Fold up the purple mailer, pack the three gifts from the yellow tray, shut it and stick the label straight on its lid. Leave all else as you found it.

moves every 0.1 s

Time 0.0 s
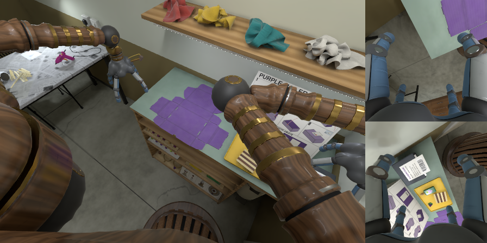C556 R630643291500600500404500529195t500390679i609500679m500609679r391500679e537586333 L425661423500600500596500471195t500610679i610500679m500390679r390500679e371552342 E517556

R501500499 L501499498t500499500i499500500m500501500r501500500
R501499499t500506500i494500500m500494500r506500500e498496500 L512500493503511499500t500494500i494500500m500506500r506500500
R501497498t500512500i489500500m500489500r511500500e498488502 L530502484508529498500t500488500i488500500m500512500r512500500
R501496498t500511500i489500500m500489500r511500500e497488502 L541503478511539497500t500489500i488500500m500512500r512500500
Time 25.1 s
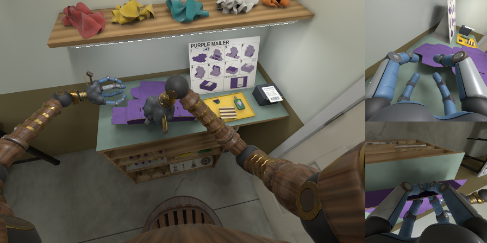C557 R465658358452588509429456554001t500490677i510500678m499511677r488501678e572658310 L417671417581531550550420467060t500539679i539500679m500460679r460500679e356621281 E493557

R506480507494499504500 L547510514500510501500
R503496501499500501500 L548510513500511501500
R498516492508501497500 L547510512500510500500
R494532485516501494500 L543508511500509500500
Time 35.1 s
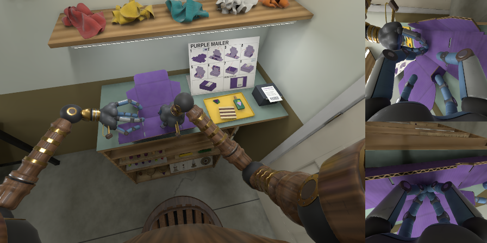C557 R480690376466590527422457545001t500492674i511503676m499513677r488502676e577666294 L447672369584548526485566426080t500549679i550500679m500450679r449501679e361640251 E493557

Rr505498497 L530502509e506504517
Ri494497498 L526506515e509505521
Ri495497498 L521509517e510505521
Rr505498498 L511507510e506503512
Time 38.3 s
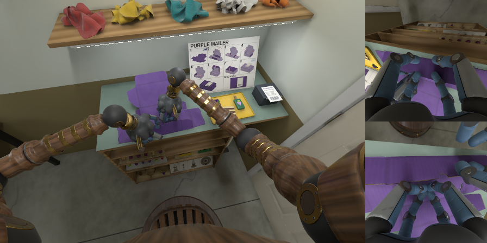C557 R479689378476596485415487552001t500491675i512501677m501513677r490501675e572649324 L465681352531591526453538420049t500535679i535500679m500466679r466500679e355622279 E493557

Rt500499501i494499497m499494497r503499499
Rt500498502i496499498m499496498r501499500
Rt500497502i497499498m500497498r500499500 Lr488498504
Ri498499499r500499501 Lr487498504
Rt500496502m500498499r499499501
Lr486498504
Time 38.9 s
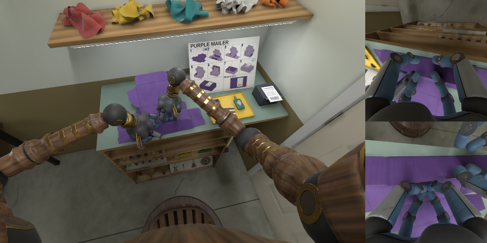C557 R479689379476596484415487552002t500491675i513501677m501513677r489501675e572649324 L464682353531591526453539420049t500535679i535500679m500466679r469501677e355622279 E493557

Rt500497502m499497498r500499501 L500503504r485498505
Rt500498502i495499498m499495498r501499500 L499504506r484497505
Rt500499501i494499497m499494497r502499499 L499505507
L499506507499501499500r482496506
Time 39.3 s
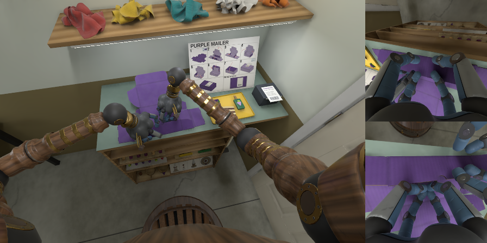C557 R479689379476596484415487552002t500491675i512501677m501513677r489501675e572649324 L464682355531591526453538420049t500535679i535500679m500466679r471502676e355622280 E493557

Ri496499497m499495497r501499500 L499506506r480495507
Rt500498502i496499498 Lr478495507
Lr476494508
Rr502499500 Lr474494508
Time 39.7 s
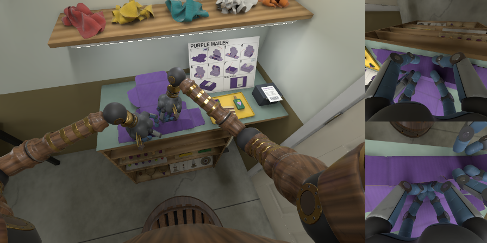C557 R479689379476596484415487552002t500492675i512502677m500513677r489502675e572649324 L464682355531592526453538420049t500535679i535500679m500466679r472502676e355622280 E493557

Rr501499500 Lr472493509
Rt500497502i496498498m500496498 Lr471493509
Rt500496502i497498498m500497498r500498501 Lr470493509
Ri498498499m500497499r499498501 Lt500501500i501500501m500498500r467492509
Lt500507500i507500500m500493500r459492507
Rt500497502i496499498m499496498r501499500 Lt500512500i512500500m500487500r451492505
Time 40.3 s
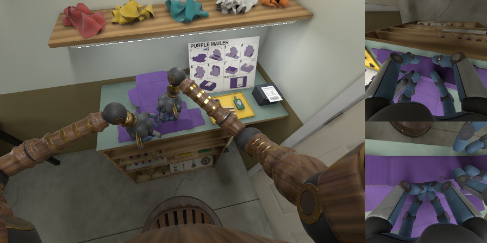C557 R479689379476596485415487552002t500491674i513501677m500513677r489501675e572649324 L464682355531591526453538420054t500537679i536500679m500464679r469500677e355622280 E493557

Rt500498502i495499497m500495497r502499500 Lt500513500i513500500m500487500r446493503
Lr448495502
Rm500494497 Lm500494500r451497502
Ri497497498m500494497r501497500 Lm501494500r454499501
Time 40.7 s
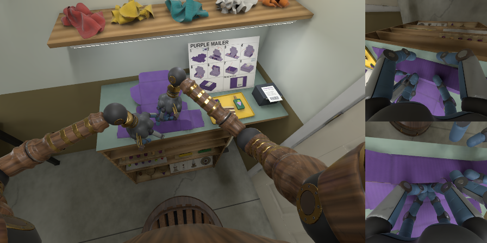C557 R479689380475596485416486552002t500492674i511504677m500514678r489503675e572649324 L464683355532591526453539421076t500550679i549500679m499454678r453495677e355622279 E493557

Rt500496502i498496499m500495498 Lr455500502
Rr500497501 L497503505m502493501
Ri499496499m500496498 L499498497500500500500m502493501r457501502
L502491487501500500500m502493501r458502502
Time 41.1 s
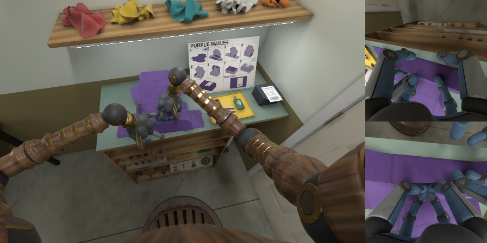C557 R479689380475596485416486553003t500492674i512503677m500514678r489503675e572649323 L465681353532591526453539421080t500550679i549500679m500450679r443495678e355622279 E493557

Rt500497502i497497498m500495497 L504488479m501497501r465503502
Rt500498502i496497498m500494497r502497500 L506488474500501500500m500502500r480504501e496497494
Ri494498497m500493496r503497499 L506483477r497504501e496494499
Rt500498501 L504476482498500499500r510503501e496491503
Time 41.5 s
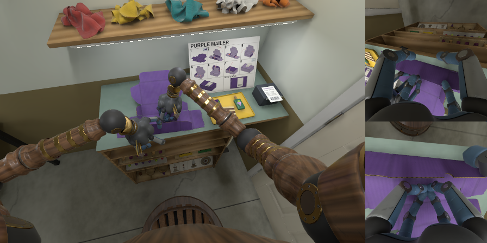C557 R479689379475596486416486552002t500492674i512502677m500514677r489503675e573649323 L467675343531591528452540422082t500550679i549500679m501449679r413500681e353621275 E493557

Ri495498497m500493497 L491478486493501493500r517501501e482479488
Rt500497502r502497500 L476483488489503484500r521500500e472474463
Rt500498502i494498497m499492497r503497500 L466485489486503479500r524500498e478494441
Rt500500501i492498496m499491495r505497498 L462485488485503477500r520499497e497521435
